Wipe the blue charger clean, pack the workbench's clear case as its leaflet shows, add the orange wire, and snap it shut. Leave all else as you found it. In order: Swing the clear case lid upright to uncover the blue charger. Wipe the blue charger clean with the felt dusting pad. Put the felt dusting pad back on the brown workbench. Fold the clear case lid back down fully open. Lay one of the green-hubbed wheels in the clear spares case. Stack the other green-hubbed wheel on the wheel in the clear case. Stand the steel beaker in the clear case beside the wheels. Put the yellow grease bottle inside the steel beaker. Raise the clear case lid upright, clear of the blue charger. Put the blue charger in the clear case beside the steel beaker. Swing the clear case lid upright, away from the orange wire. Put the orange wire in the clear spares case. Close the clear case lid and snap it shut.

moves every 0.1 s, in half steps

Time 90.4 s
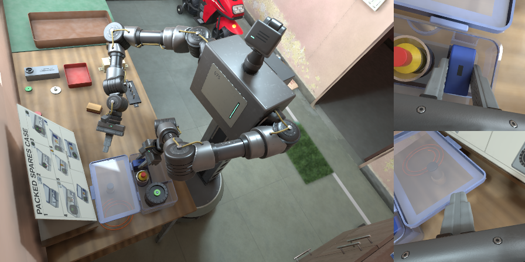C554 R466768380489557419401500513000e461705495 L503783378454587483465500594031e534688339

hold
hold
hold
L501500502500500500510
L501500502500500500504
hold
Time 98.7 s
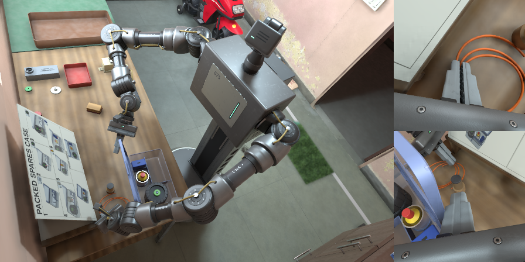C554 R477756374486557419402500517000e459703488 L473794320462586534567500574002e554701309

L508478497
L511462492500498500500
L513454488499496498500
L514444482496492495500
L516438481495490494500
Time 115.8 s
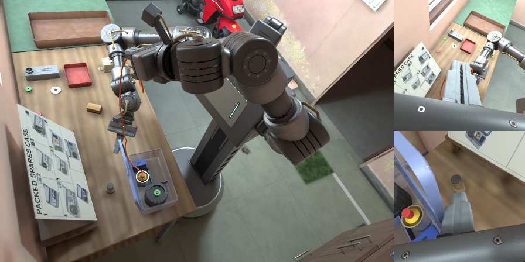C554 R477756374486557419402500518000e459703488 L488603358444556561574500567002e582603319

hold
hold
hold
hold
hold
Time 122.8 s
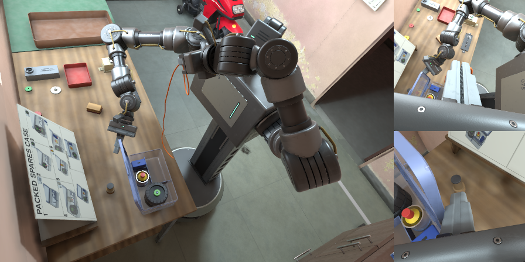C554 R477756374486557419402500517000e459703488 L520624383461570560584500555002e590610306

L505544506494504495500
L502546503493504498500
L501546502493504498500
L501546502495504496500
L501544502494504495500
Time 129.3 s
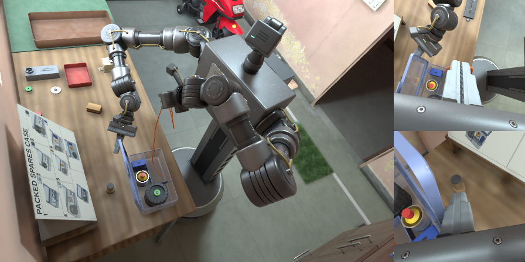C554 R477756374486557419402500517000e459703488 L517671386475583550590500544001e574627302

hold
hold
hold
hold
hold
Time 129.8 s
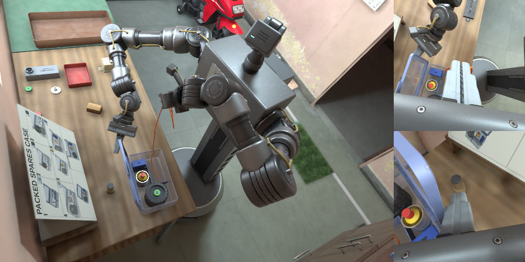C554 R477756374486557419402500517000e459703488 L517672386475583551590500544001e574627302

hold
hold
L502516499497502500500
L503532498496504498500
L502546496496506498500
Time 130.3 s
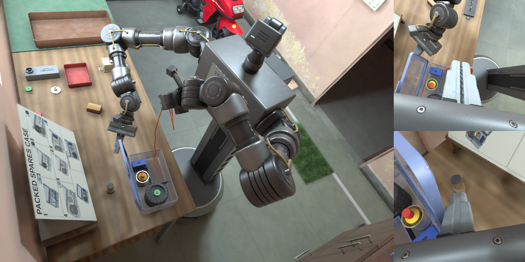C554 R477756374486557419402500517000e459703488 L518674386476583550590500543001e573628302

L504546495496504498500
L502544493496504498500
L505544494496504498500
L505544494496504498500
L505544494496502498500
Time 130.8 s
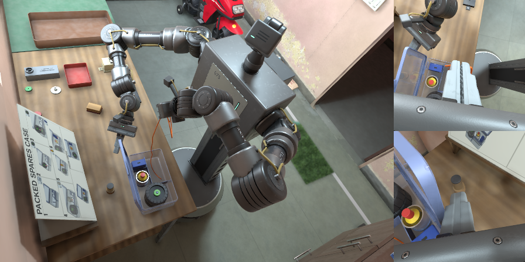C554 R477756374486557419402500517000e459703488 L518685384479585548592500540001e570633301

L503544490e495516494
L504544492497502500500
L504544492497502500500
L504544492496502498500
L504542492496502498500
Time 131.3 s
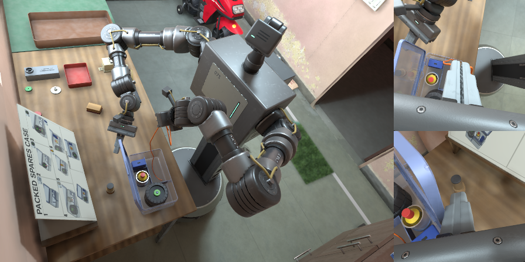C554 R477756374486557419402500517000e459703488 L519696382481587546592500539001e568638299

L504540492
L504524495497502500500
hold
L501500502
hold
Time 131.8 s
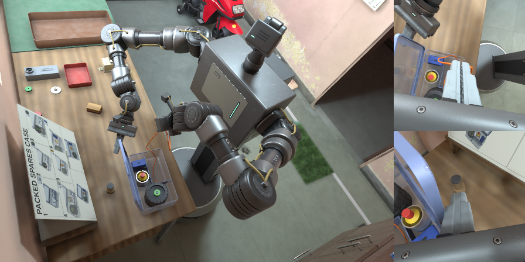C554 R477756374486557419402500517000e459703488 L520702381482588545593500538001e567641299

L500500500
hold
hold
hold
L503514490
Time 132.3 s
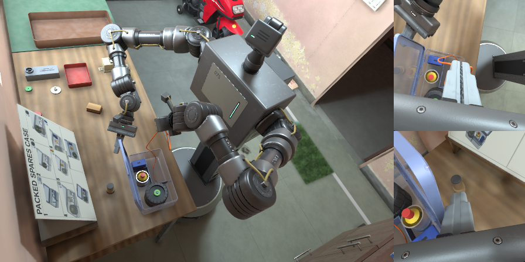C554 R477756374486557419402500517000e459703488 L520702381482588545593500538001e567641299

L506528481499502498500
L507536472497502500500
L506536471497502500500
L507538472496502498500
L508540477496502498500
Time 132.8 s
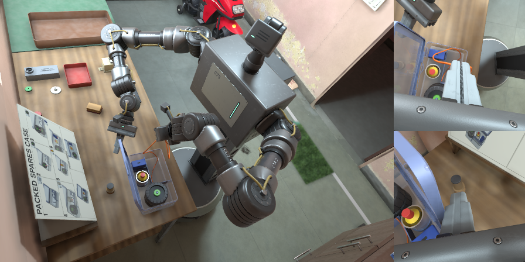C554 R477756374486557419402500517000e459703488 L521710375483589543593500536001e569646295

L507538480
L507540480497502500500
L507540480
L509542481497502500500
L508542484496500498500
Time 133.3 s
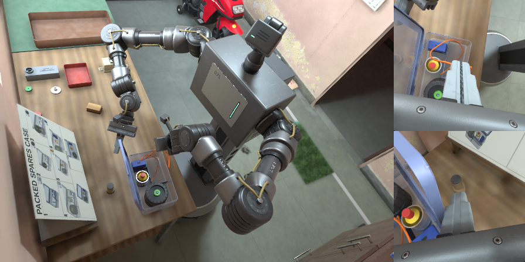C554 R477756374486557419402500517000e459703488 L523720371484589542594500535001e570653292

L508542484
L508540484497500500500e505518494
L508538484497502500500
L505524489
L502510496
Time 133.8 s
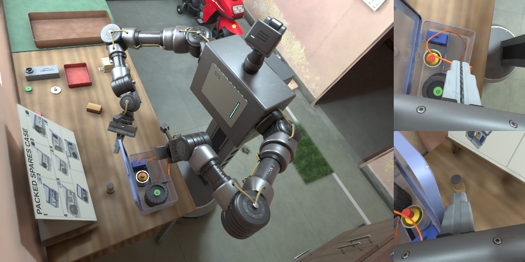C554 R477756374486557419402500517000e459703488 L525729367486591540594500534001e571657290

hold
hold
hold
L495514504500488500500
L490528507500474500500
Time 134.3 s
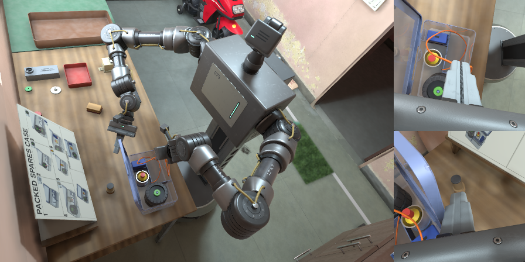C554 R477756374486557419402500517000e459703488 L524729367484591539593500537001e571658291

L487538509500464500500
L484538509500462500500
L484540509500462500500
L487540509500464500500
L489540508500466500500
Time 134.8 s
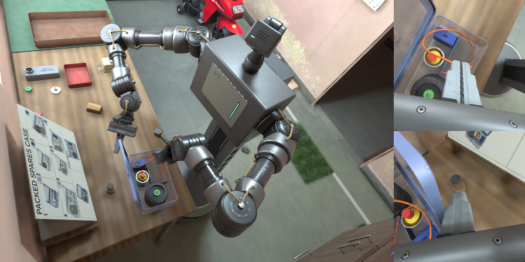C554 R477756374486557419402500518000e459703488 L521739369474591533578500563001e566665293

L490540507500470500500
L490540507498472501500
L490542507498474501500
L490542507500474500500
L492542506500474500500
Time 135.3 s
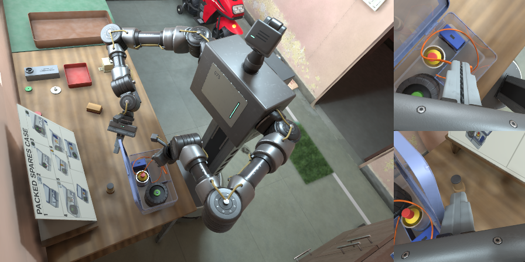C554 R477756374486557419402500518000e459703488 L518749371466591525560500580001e560673297

L493540508500474500500
L493536508500476500500
L495522504500484500500e486510518
L498510501e493500508
hold
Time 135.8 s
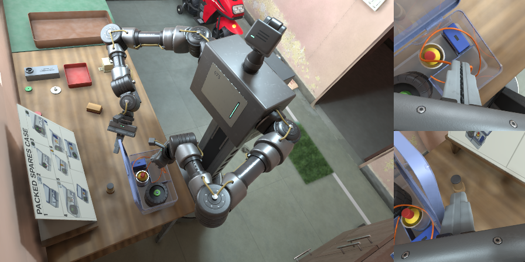C554 R477756374486557419402500518000e459703488 L517756372463591520547500588001e556677301

hold
hold
hold
L503514498500498500500
L504528495499496498500
L505538494498496497500
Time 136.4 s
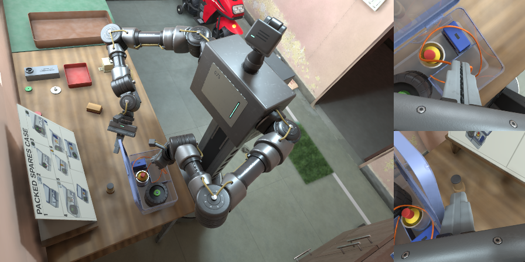C554 R477756374486557419402500517000e459703488 L517759372463591519546500589001e556679301

L504536495498496497500
L505538494498496497500
L507536492498496497500
L510536490
L509534488499496498500
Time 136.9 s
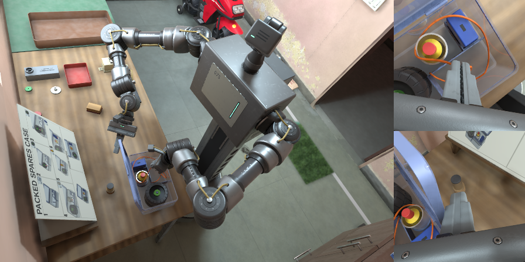C554 R477756374486557419402500517000e459703488 L518768370465592517543500590001e557686301

L508536487499496496500
L509536488499496496500
L508536491498498497500
L509536496498498497500
L507536500498498497500
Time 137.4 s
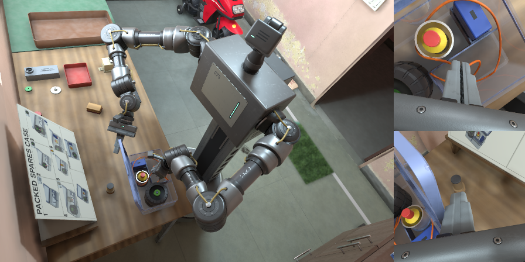C554 R477756374486557419402500518000e459703488 L520777368467593514541500591001e559693301

L505538504499498496500
L505536506498500497500
L503532508498500497500
L504520505
L501508502
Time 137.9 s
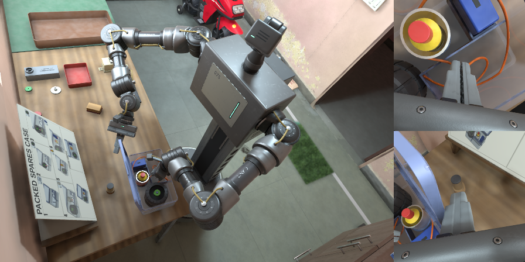C554 R477756374486557419402500518000e459703488 L521785369470595513540500592001e558699304

hold
hold
L500500500500500500518
hold
hold
hold
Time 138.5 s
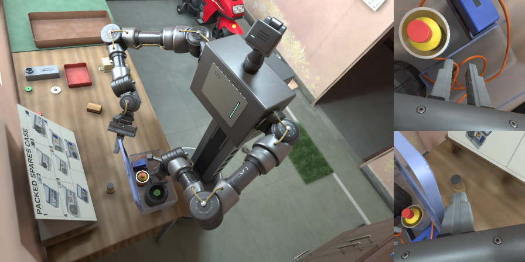C554 R477756374486557419402500517000e459703488 L521785369470595513540500592019e558699304

hold
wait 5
L502494499
L506486498
L509470496e495470494
L514454495
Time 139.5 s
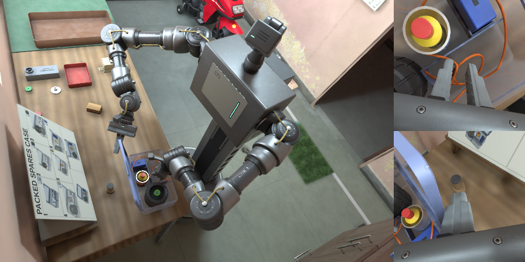C554 R477756374486557419402500517000e459703488 L523781369470594513540500592019e558697303

L512442493
L515436494
L518428494502500503500
L522416493504500509500
L524414492505500511500
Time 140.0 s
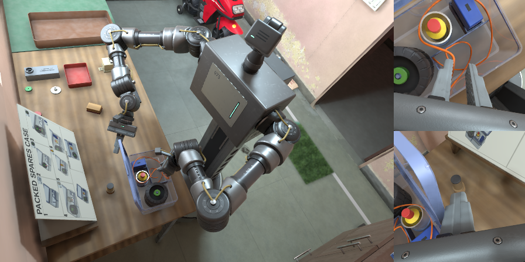C554 R477756374486557419402500517000e459703488 L527763367466593515540500592019e559683299

L521422492504500509500
L515446497504500505500
L507474500
L502494499
hold
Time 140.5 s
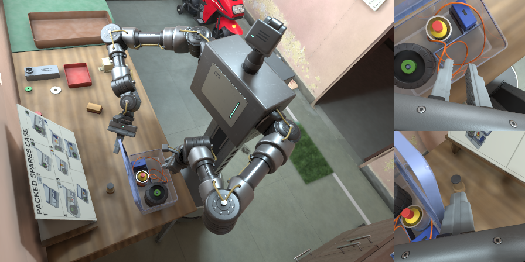C554 R477756374486557419402500518000e459703488 L529754366463592516540500592019e561674296

L500500500
L503500498
L510500480e521494482
L520500456
L531500428
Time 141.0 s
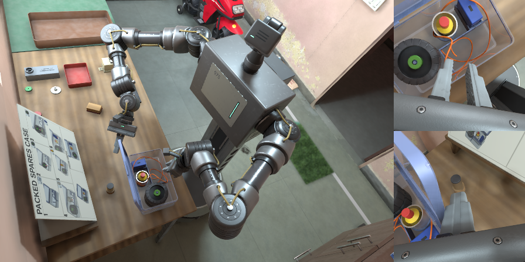C554 R477756374486557419402500517000e459703488 L532754361463592516540500592019e565674293

L543500409
L547500399
L549500395
L546500397
R504498502 L546500397e649500463
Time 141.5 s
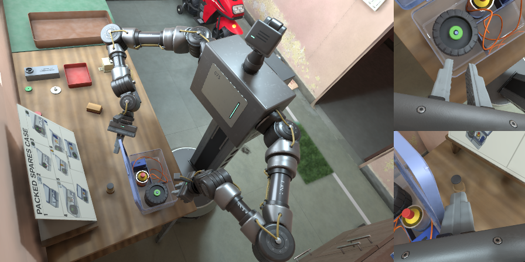C554 R477756374486557419402500517000e459703488 L543754336463591517540500592019e599677276

R525492507 L546500397e643496475
R549486513502500499500 L548500396e638496486
R575490514512496499500 L548500396e628500495
R586498509519492499500 L547500399e614496503
R591510503524490499500 L546500397e602494507
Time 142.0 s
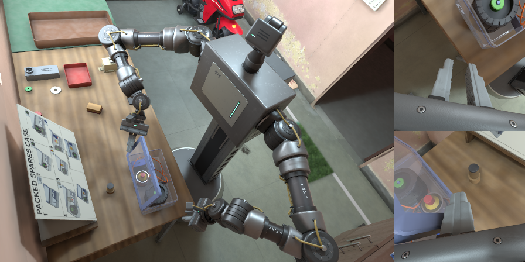C554 R492755377489564424401500514000e458701482 L554754311463591517540499592019e631676273

R590520494526492498500 L543502404e584496510
R595522480526492498500 L532500422e561498509
R599526470528490497500 L523500443498500501500
R600528461529490496500e545426291 L512502469
R596522459528492497500
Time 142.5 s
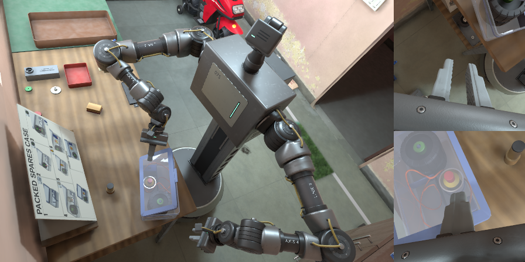C554 R516760370496578438400499506000e460688442 L561755296463591516540500592019e645675276

R596516462526492498500
R595514467525492497500
R582512473520494497500
R563510478516494498500
R535506487510496500500
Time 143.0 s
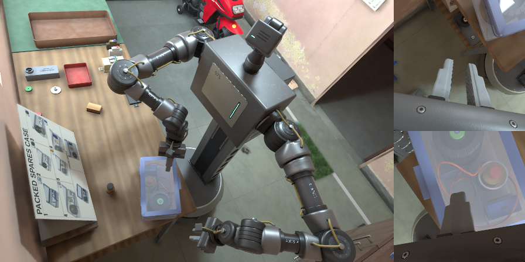C554 R535763363500588452400500500000e478679411 L561754296463591516540500592019e645676276

hold
hold
hold
hold
R514502482500504500500
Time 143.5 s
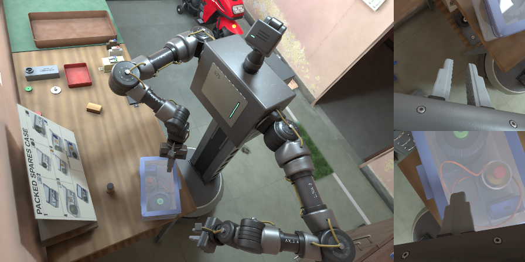C554 R536763363500588453400500500000e480679408 L561754296463591516540500592019e645676276

R527504463500510500500
R538506450500512500500
R537508448500514500500
R529516459500510500500
R519524471500508500500
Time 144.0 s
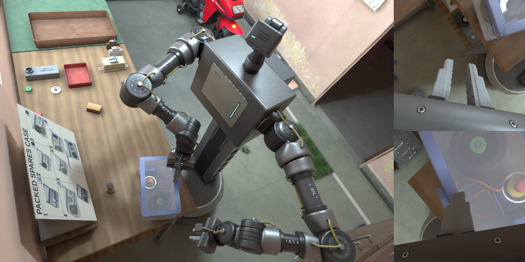C554 R544766352496589454400500509000e491680399 L561754296463591516540500592019e645676276

R509528486
R504524495
R500520500
R500518503e498510501
R498522501e501512502
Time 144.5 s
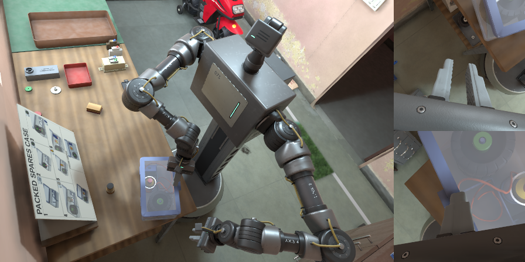C554 R545771351495588454401500510000e493685398 L561754296463591516540500592019e645676276

R500516500
R500514500
R500514500500500500500
hold
hold
hold
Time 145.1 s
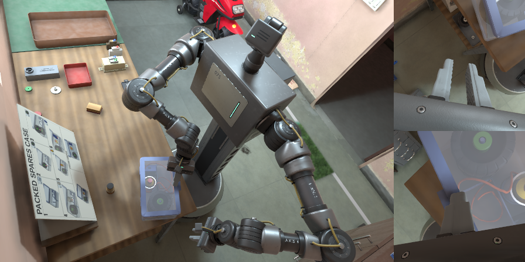C554 R545771351495588453401500510000e493685398 L561754296463591516540500592019e645676276

R500496500502500499540
R500474503502500499540
R498452514502500499540
R497438530500500500540
R496434545500500500540
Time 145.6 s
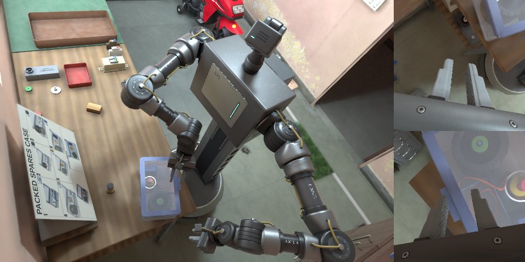C554 R544764353495588453401500510041e492679398 L561755296463591516540500592019e645676276

R496432555500500500529e495428504
R495434561e507400500
R495436561e511394502
R496446552
R498460538
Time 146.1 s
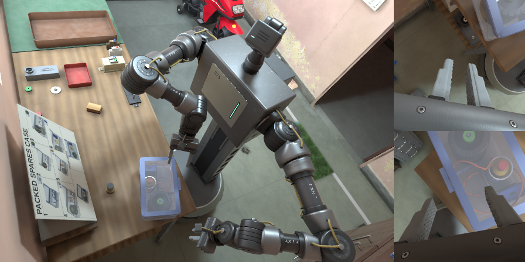C554 R543748367495588453400500510070e493658398 L561754296463591516540500592019e645676276

R498478521
hold
hold
hold
hold
